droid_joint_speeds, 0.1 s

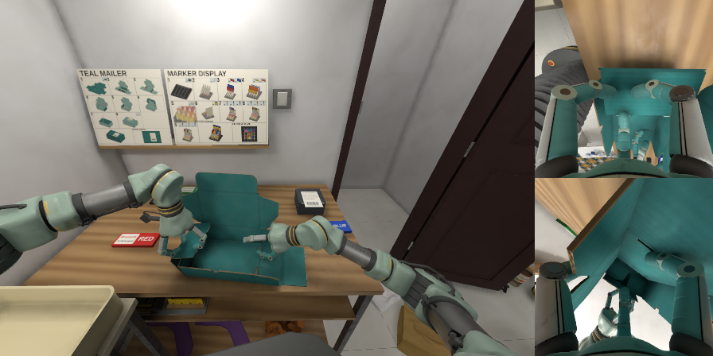R joints 41 40 -49 112 -136 56 61, 544 -66 49, 49 69 -54, -87 47 -19, 69, tips 0 -43 145, 37 21 146, -37 22 146. L joints 92 32 -93 93 -122 107 40, 528 156 92, 0 0 -100, 98 22 0, 35, tips 0 20 133, 17 -10 133, -31 -18 134. Torso joints 282. Base. Head -12 30. Camera 111 -18 562, 84 -18 -50, -21 -98 0

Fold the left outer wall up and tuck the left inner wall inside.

[0.00, 0.00, 0.00, 0.01, -0.01, 0.00, 0.01, 0.41, 0.000, 0.000, 0.000, 0.000, 0.000, 0.000, 0.000, 0.000, 0.000, -0.09, -0.18, -0.02, -0.27, -0.02, -0.09, -0.04, 0.78, 0.000, 0.000, 0.000, 0.000, 0.000, 0.000, 0.000, 0.000, 0.000, 0.000, 0.000, 0.000, 0.00, 0.00, 0.00]
